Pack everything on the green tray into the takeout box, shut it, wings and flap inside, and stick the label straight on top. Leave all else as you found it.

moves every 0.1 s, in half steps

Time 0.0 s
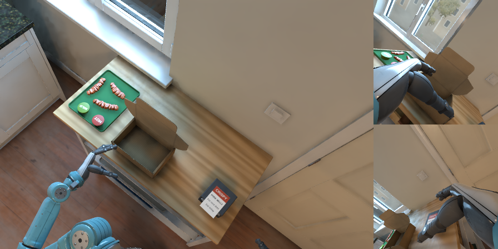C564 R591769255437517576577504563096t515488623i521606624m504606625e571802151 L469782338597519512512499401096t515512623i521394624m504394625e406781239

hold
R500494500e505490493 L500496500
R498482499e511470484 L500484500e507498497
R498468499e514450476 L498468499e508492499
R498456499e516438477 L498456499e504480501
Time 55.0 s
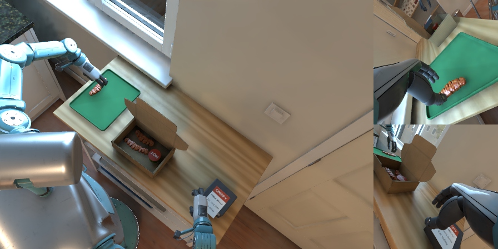C564 R548793303492594532520470593040t515519624i521574625m504574625e539725200 L436814446511599510413505549044t515483624i521424625m504424625e379728407

L503532502484506509500
L503534502487504508500
L502530501492502504500
L498530499
L498526499
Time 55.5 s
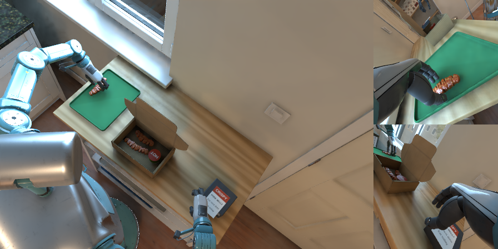C564 R548793303492594532520470593040t515519624i521574625m504574625e539725200 L436823445507600501414506551044t515483624i521424625m504424625e391736407

L500516500
hold
hold
Lt500498500i500501500m500501500
Lt500492500i500507500m500507500
Lt500487500i500512500m500512500
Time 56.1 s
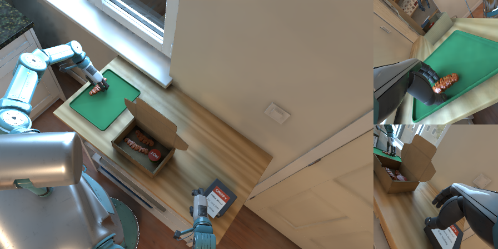C564 R548793303492594532520470593040t515519624i521574625m504574625e539725200 L436824446507600502414505551041t515482624i521426625m504426625e392737407

Li500512500m500512500
Lt500498500i500502500m500501500
Lt500495498i500503498m500498499
Lt501489497i500505498m500499499
Lt501488497i500507498m500502499
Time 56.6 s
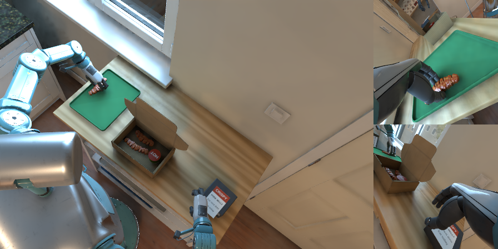C564 R548793303492594532520470593040t515519624i521574625m504574625e539725200 L436824446507600502414505551028t515476624i521432625m504432625e392737407

Li500508498m500503499
L501496498t501489498m500503499
L500490500
L499478502t501492499i499507499
L500466500t501493499i499506499m500502500
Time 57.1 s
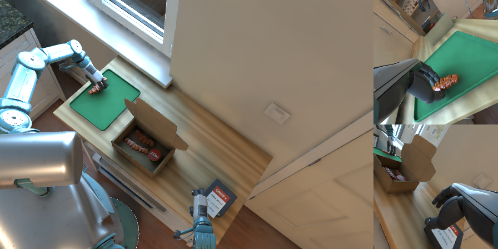C564 R548793303492594532520470593040t515519624i521574625m504574625e539725200 L436822446507600502414505551027t515475624i522432625m504433625e391736407

L500462500
L500464500
L500474500t502492498
L500486500
hold
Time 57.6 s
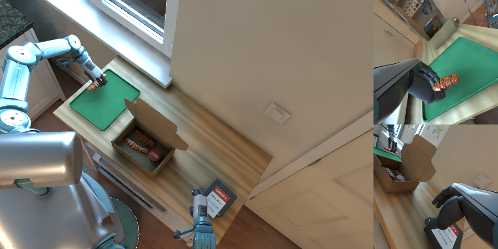C564 R548793303492594532520470593040t515519624i521574625m504574625e539725200 L436814446507600502414505551027t515475624i521432625m504433625e386730408

hold
hold
hold
Le493510495
hold
Le491518491
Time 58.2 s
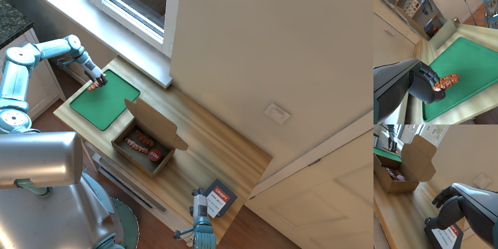C564 R548793303492594532520470593040t515519624i521574625m504574625e539725200 L436814446507600502414505551027t515475624i521432625m504433625e385731407

Le492520490
Le492520490
Le494518491
Le496518492
Le497518491
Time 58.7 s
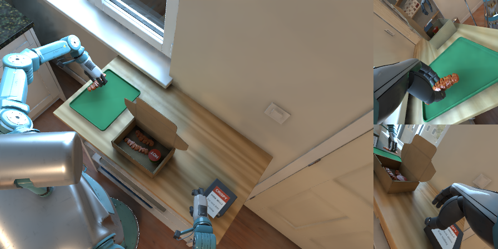C564 R548793303492594532520470593040t515519624i521574625m504574625e539725200 L436814446507600501414506551027t515475624i521432625m504433625e383737405

L514500498503496495500
L534498497509490487500
L547492484512484479500
L550488464513480475500
L546482442509476472500t500492498i500507498m500502499
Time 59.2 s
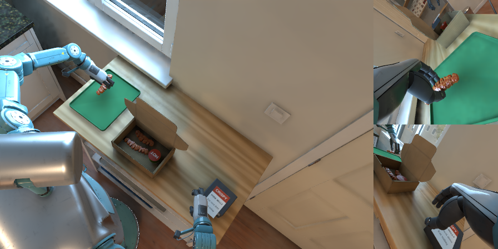C564 R548793303492594532520470593040t515519624i521574625m504574625e539725200 L447812441522597512410515541027t516475624i521432625m504433625e375737402

L537478423506474470500t500490498i500508498
L531474410503474471500t500489498m500503499
L528472400502474472500t501489498
L527472399498474474500
L526476403496474478500
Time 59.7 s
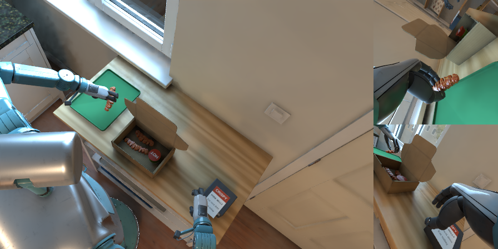C564 R548793303492594532520470593040t515519624i521574625m504574625e539725200 L456805417540589521409537518027t515475624i521433625m504434625e359731396

L530480409494474481500
L540480411490472483500
L552478412487468484500
L564482415488466486500
L569488422485466490500
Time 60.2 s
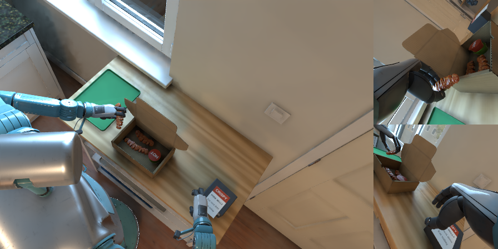C564 R548793303492594532520470593040t515519624i521574625m504574625e539725200 L469800393546585525414550488027t515475624i521433625m504434625e355750381

L572494428485466494500
L570500434484466499500
L568506440484468501500
L564512447483468503500
L555518456483466507500
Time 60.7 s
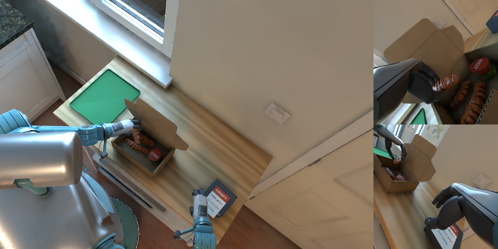C564 R548793303492594532520470593040t515519624i521574625m504574625e539725200 L487801377537589525423545455027t515475624i521433625m504434625e375777360

L547522467485468511500
L540526477485468514500
L532530486484470516500e579520470
L517532493485470519500t503489498i499508498e565508504
L502530501486472520500e551500521
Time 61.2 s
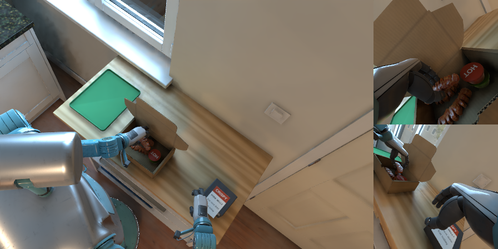C564 R548793303492594532520470593040t515519624i521574625m504574625e539725200 L494809373517596520434526429027t515475624i521433625m504434625e396785348

L488526504489476519500e533498523
L482528505492482514500e516498519
L488534504497490508500t500493498i500506498m500501499e501498508
L494536501
L498530499
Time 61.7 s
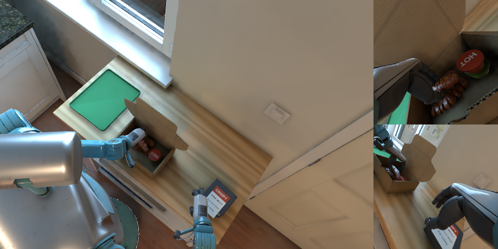C564 R548793303492594532520470593040t515519624i521574625m504574625e539725200 L491818373506598517441518421027t515475624i521433625m504434624e400784351

L500518500i500505499
hold
L500502500
hold
hold
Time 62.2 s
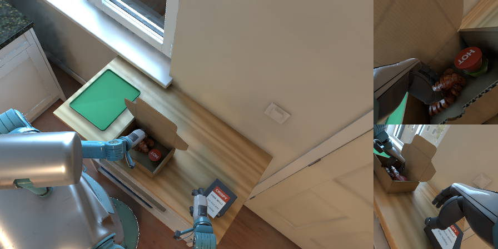C564 R548793303492594532520470593040t515519624i521574625m504574625e539725200 L491819373507598517441518422027t515475624i521432625m504433624e400784351

Lt501496500i500504500
Rt500505500i500497500m500498500 Lt500499500i500501500m500501500
Rt500500501i500500501m500501500 Lt500501500i500499500m500499500
Rt500506500i500496500m500498500 Lt500502500m500498500
Rt499500500i500499500m500499500 Lt500503500i500498500m500498500
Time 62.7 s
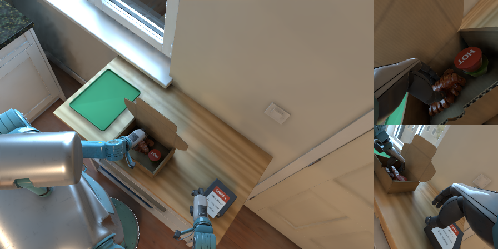C564 R548793303492594532520470593035t515523625i521572626m504573625e539725200 L491819373507598517441518422030t515476624i521430626m504432625e400784351

Rt500500499 Lt500504500i500498500m500497500
Rt500498500i500501500 Lt500507500i500495499m500494500
Lt500509500m500494500
Lt500509501i500496500
Lt500508501
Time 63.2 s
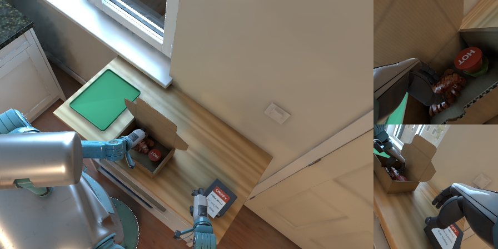C564 R548793303492594532520470593036t515521624i521572626m504572625e539725200 L491819373507598517441518422042t515481624i521424625m504425625e400784351

R501498506498502499500 L498498499497502498500t500507501
R507490517491510496500 L497486498491508491500
R515480530486522492500 L495472497485512482500t500502500
R523470540485530490500 L492460494480514479500t500497500
R528466547489534495500 L491456491477518477500t500496500
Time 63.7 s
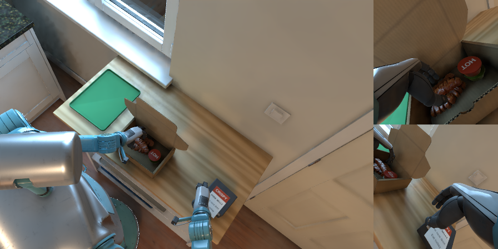C564 R552788310501597524534477591036t515521624i521572626m504572625e540730204 L490813372519598504436516425046t515485625i521424625m504425625e393783354

R533464550496536502500 L494454491474520477500t500496500
R534464548504534512500 L496454492474518477500
R532468542511528520500 L496454492473518479500
R528474534516520526500 L496452492473518479500
R524480529518514530500 L499450494473520479500
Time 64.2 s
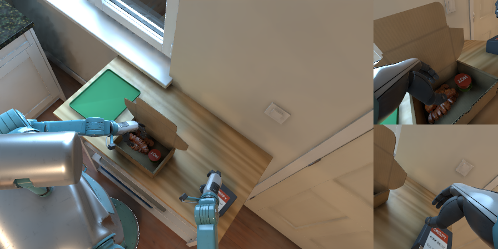C564 R560780321491595531559480578036t515521624i521572626m504572625e544737214 L489800368537590476426513434043t515483625i521424625m504425625e383778364

R522482525518512530500 L500448497473520479500e473466557
R520484521517510531500 L501446498472520481500
R518486520519508533500 L501440498471518482500
R519488518519506533500 L503432500471518482500
R517490517519506533500 L501426498472518481500
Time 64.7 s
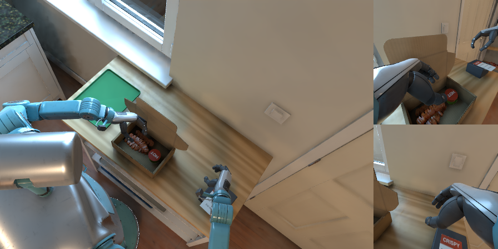C564 R564776327468582547570487570036t515521624i521572626m504572625e545737216 L490783367544573448418511445043t515482625i521424625m504425625e378769378

R517490517518506534500 L501416498471518482500
R516490516518506534500 L503406500471516482500
R516492516516504533500 L505398503473512483500
R512494514515504530500 L511398515473506486500
R510494510513502524500 L523406533477500491500
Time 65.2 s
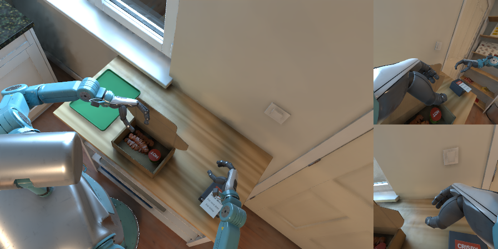C564 R567773332449561560575499566036t515521624i521572626m504572625e545740220 L492756368547552429414510450043t515482625i521424625m504425625e379760389

R507496507509502516500 L537424552481492496500
L550448572484486499500
L558472582487484501500
L560492586489482505500
L558504582491482506500
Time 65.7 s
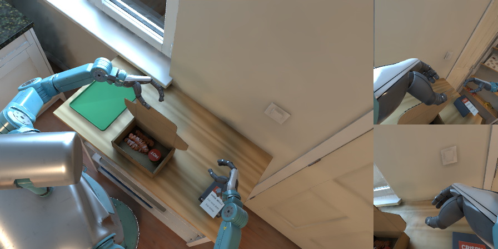C564 R568772332446557562576500566036t515521624i521572626m504572625e545742221 L506746388556543429421502439043t515482625i521424625m504425625e393758395

L546508564494486505500
L531508543496490502500
L515506520
L504502505
hold
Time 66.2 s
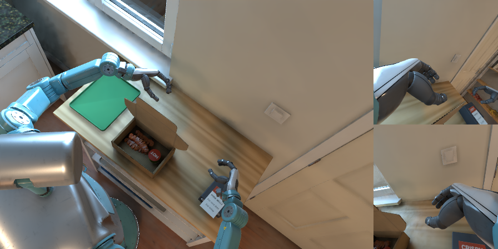C564 R568772332446557562576500566036t515521624i521572626m504572625e545742221 L512747396559542431424499435043t515482625i521424625m504425625e401757396

hold
hold
hold
L499500502
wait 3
B499500503
